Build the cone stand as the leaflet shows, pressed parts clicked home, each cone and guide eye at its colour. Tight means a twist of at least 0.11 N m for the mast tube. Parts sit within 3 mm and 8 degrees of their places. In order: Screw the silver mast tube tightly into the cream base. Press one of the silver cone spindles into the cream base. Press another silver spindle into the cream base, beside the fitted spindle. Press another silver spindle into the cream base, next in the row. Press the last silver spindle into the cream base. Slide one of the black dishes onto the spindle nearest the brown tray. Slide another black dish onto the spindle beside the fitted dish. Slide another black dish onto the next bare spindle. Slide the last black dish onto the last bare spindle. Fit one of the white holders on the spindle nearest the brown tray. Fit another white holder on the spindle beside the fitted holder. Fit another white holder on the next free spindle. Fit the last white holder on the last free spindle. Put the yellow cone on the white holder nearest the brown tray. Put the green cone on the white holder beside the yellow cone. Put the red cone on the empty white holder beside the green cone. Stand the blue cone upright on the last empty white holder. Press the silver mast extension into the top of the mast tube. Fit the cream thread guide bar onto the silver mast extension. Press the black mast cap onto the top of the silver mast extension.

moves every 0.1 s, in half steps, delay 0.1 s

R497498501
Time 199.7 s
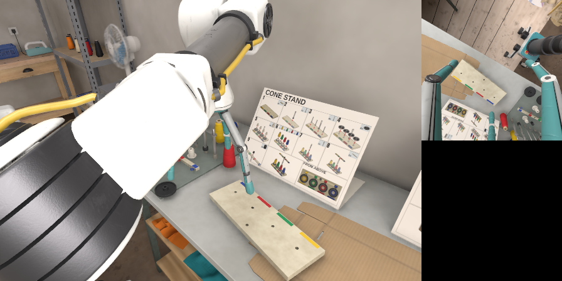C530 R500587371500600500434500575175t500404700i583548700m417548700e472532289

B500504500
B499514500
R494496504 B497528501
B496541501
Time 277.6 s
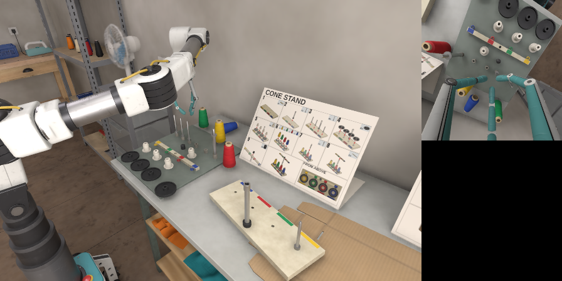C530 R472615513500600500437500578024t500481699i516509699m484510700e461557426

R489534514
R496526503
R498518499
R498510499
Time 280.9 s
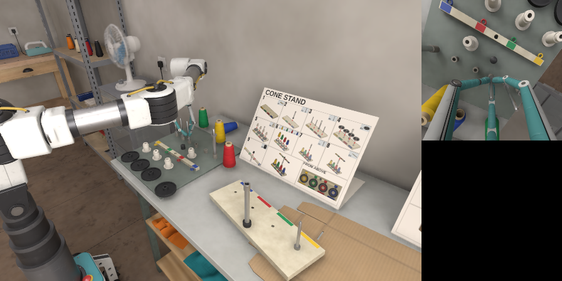C530 R469643518499600500437500578007t500490700i507504700m491506700e461571429

Rt500506498i494497497m506496498
Rt500507498i493496497m508495497
R497496501i492496496
R497482501t500507497i491495496m509494496
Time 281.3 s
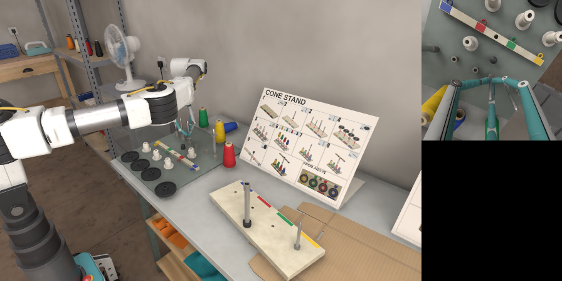C530 R469643518499600500437500578003t500491699i505503699m491505699e461571429

R498462499t500508497i490494496m511493496
R499430497m511493495
R500406491
R511394472t500508497
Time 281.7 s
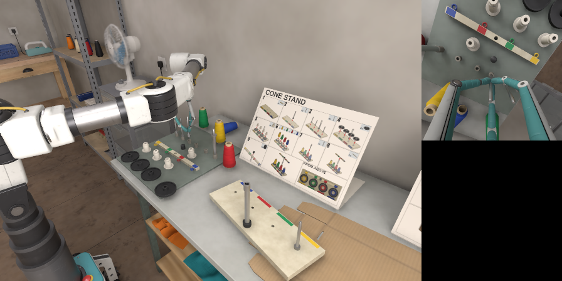C530 R469636518499600500437500578002t500492699i505502699m492505699e461569429

R523398447
R541422415498498499500
R552450396498496499500t500509497i489495495m511492495e525474410
R558474384m512492495
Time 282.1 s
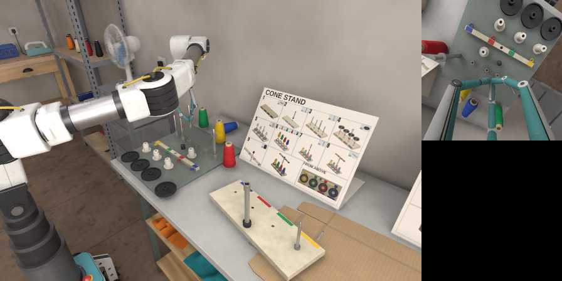C530 R474621508500600500436500577002t500492699i505502699m492506699e463561422

R560484380500496500500i488494495
R561490378499496502500
R561490378t500510497m513491494
R560490380497496501500
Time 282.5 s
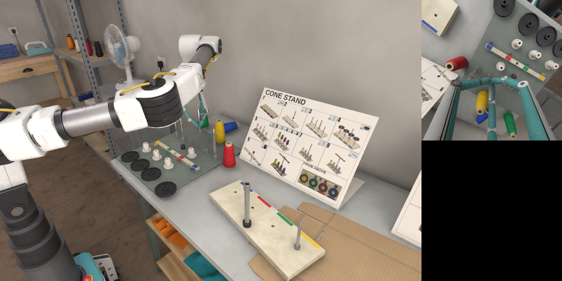C530 R485618487500600500434500576002t500492699i504502699m492506699e467559403

R560488380498496499500i488494495m513490494
R560486380498496499500t500510496i487494494
R558486379498496499500
R558486379498496499500t500511496m514490493
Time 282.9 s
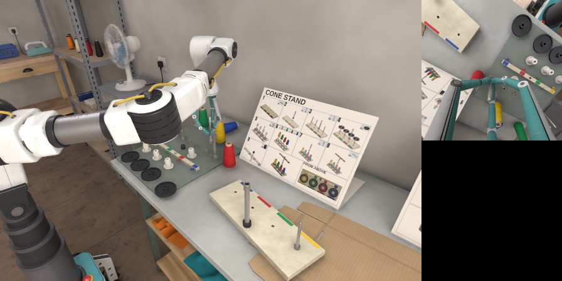C530 R496617467500600500433500574002t500492699i504502699m492506699e468560386

R560488380498496499500m515489493
R561488378500496500500i487493494
R561488378500496500500
R561486378498496499500
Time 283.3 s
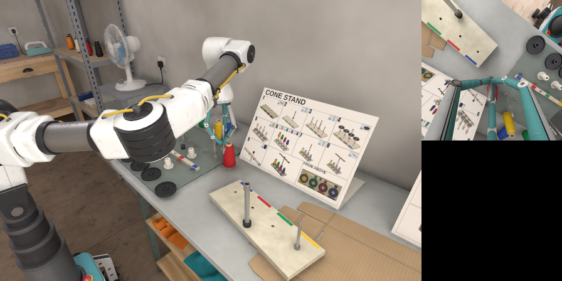C530 R507615446500600500431500572002t500492699i504502699m492506699e466561371

R560486380498496499500
R560486380498496499500e483496447
R558486379498496499500
R558486379
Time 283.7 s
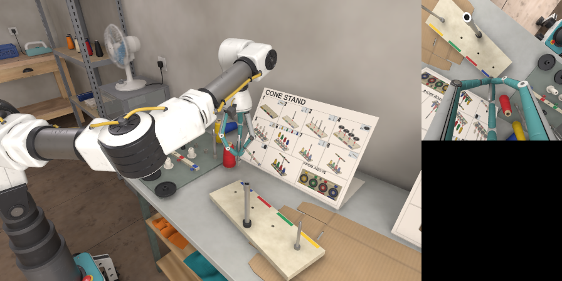C530 R519613422499600499429500570002t500492699i504502699m492506699e462561357

R560486380498496499500
R560488380
R558494384499496497500
R549510397499496497500
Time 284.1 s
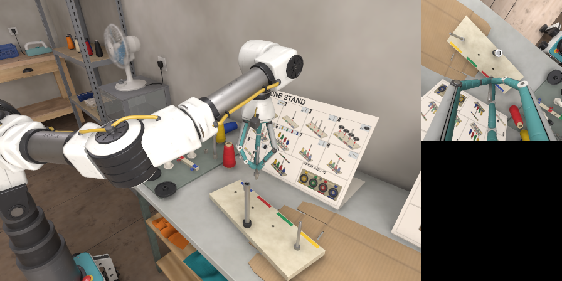C530 R529612404499600499428500569002t500492699i504502699m492506699e460561353

R541528415
R526548441
R516560461i487494495m514488493
R506568478
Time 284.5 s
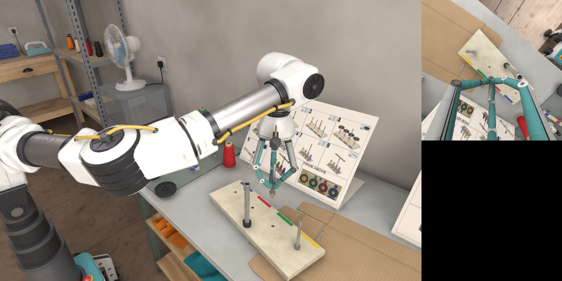C530 R536618390500600499427500568002t500492699i504502699m492506699e459563349

R502570492
R498568499
R498560499
R496548498
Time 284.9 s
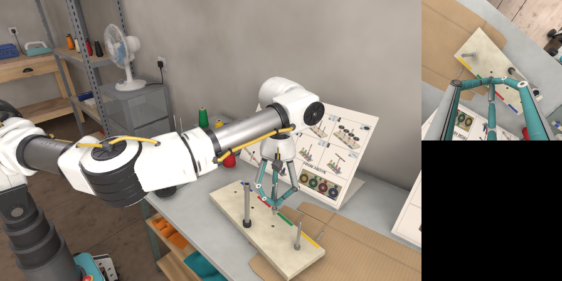C530 R537630388500600498427501568002t500492699i504502699m492505699e458567347

R496534500
R495520502
R495512502
hold
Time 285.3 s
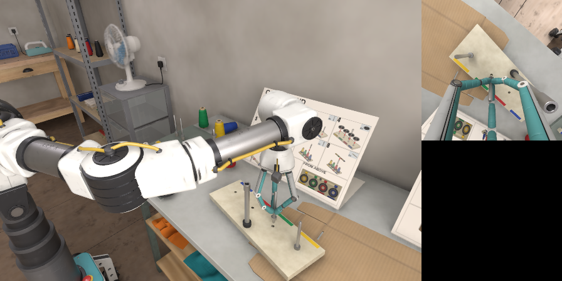C530 R537637388500600499427501568002t500492699i504502699m492505699e458569346

R497500501
hold
hold
R495498497505500498500
R493500497508500497500
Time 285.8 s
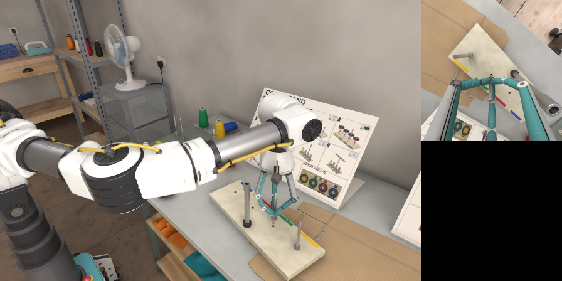C530 R537637388500600499427501568002t500492699i504502699m492505699e458569346

R494502495
R495504497
R496506500
R496506500
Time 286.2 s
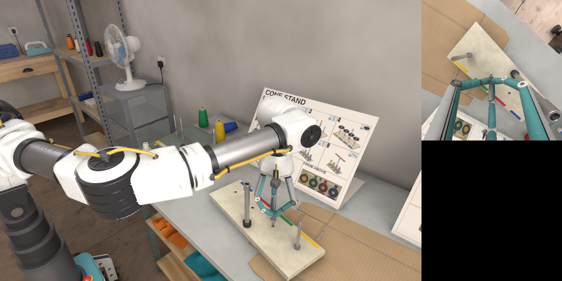C530 R537638388501600502427500568002t500492699i504502699m492505699e456570344

hold
hold
hold
R496500500i487495494m515487492
R496504500
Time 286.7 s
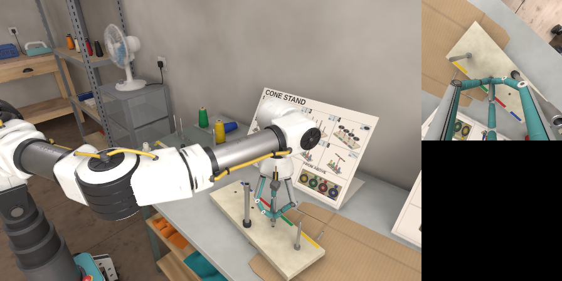C530 R537639388501600502427499568002t500492699i504502699m492505699e456570344

R496508500
R496510500
hold
hold
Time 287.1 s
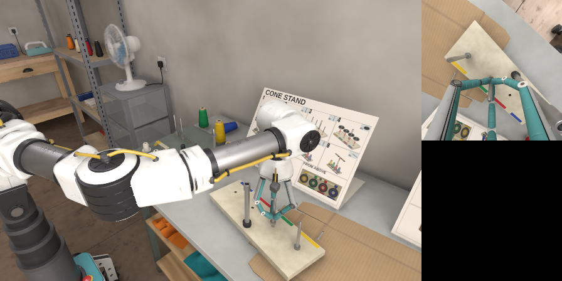C530 R537641388501600502427499568002t500492699i504503699m492505699e456571344

hold
hold
R497506501i489494495m515488492
R498514499
R498522499
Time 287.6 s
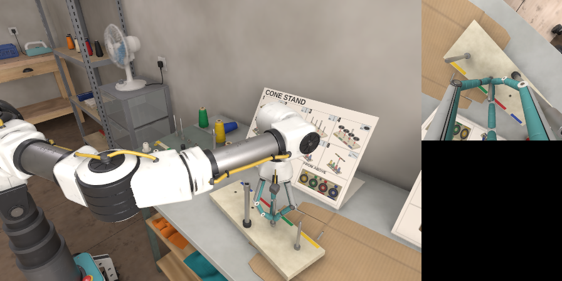C530 R537642388501600502427500568002t500492699i503503699m492505699e456571343

R496524500
R496530500
R498538499
R500538500t500510496i490494495m512492495e506504510
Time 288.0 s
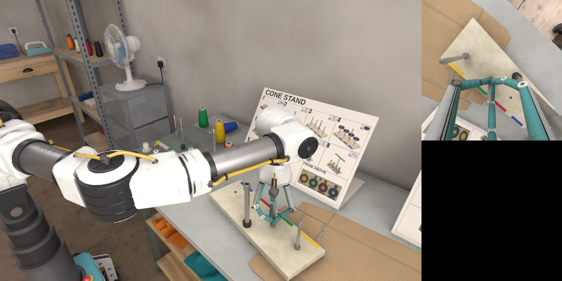C530 R537645388502600502427500568000t500494698i500501697m495505697e456572343

R501528503i489494495m510492496
R501524503
hold
hold
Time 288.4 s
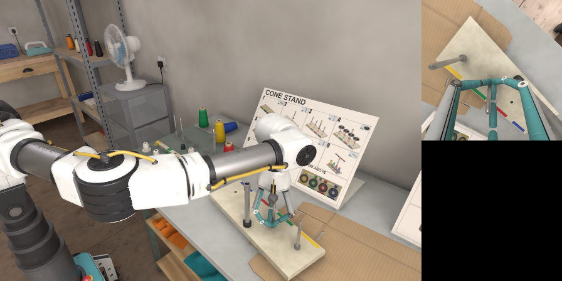C530 R536648387502600502427500568000t500495697i503502698m497506697e456572344

R501512503
R501504503
R503494504
R501488503
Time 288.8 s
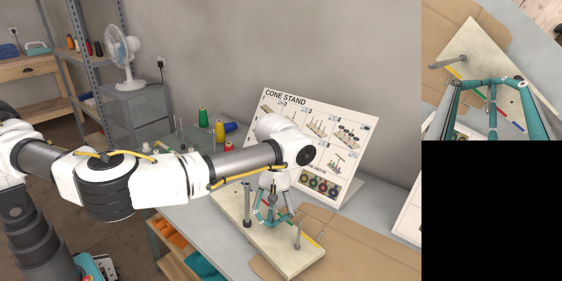C530 R536648387502600502427500568000t500495697i503502698m497506697e456572344

R500486504
Rt500495502i499500502m498496502
hold
Rm500495501
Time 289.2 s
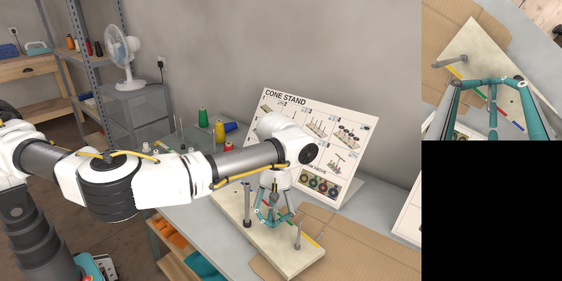C530 R537647387501600502427499568000t500493698i504501698m497507698e456571344

Rt500502499i497500499m499495499
Rt500507498i491497496m505492497
R498498499t500511496i485493493m511489494
R499504502t500512495i483492492m514487492
R499504502t500511496m512488493
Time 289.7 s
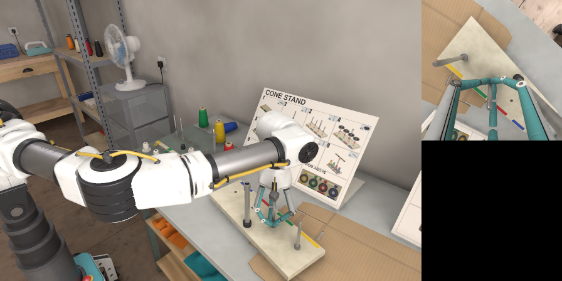C530 R537647388501600502427499568000t500492699i503500699m498507699e456571344

R499504502
hold
Rt500498501i499502500m495497501
Rt500502499i494499498m501493499
Rt500508497i488496495m507490496
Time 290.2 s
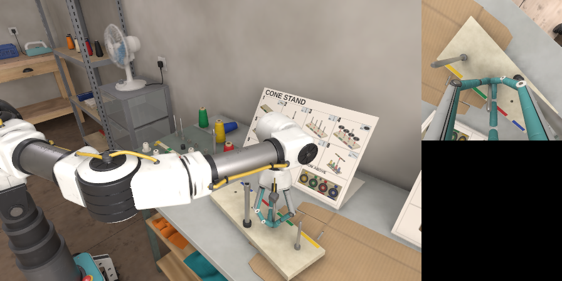C530 R537648387501600502427500568001t500491699i503499699m498507698e456571344

Rt500511496i485494494m511488495
Rt500506498i492498497m504492497
Rt500497500i503505500m493498500
Rt500490501i512510501m484504502
Rt500490501i513510502m484503502
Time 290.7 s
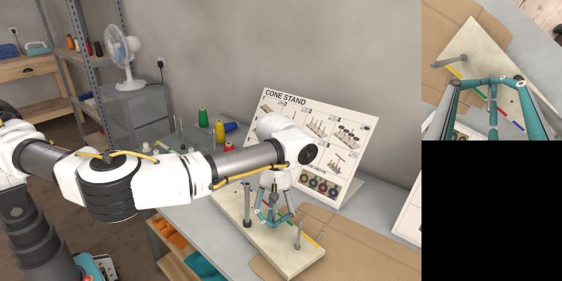C530 R537648387501600502427500568000t500491698i503499698m500506697e456571344

Rt500494501i510507501m484502502
Rm487501502
Ri501501500m496501501
R496494500m502500500
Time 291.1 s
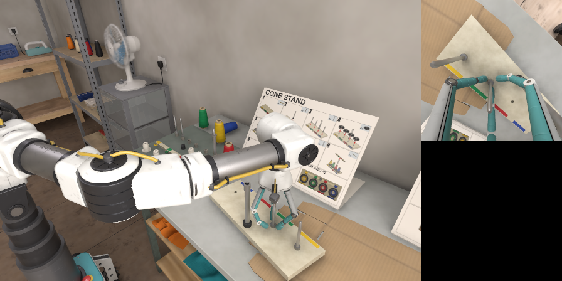C530 R537648388501600502427499568025t500482700i516509699m482509699e456572344

R496482500
R496468503
R496452503
R495442502
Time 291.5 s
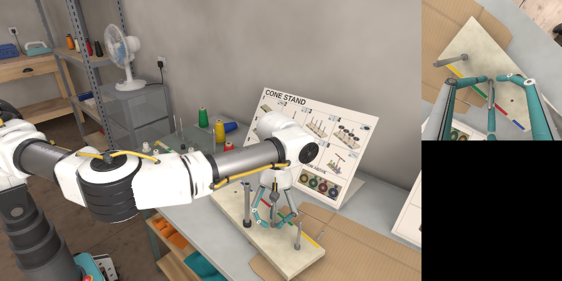C530 R537646388501600502427499568024t500482700i516509699m483509700e456571344

R496438500
R496436500
R497436501
R496436503
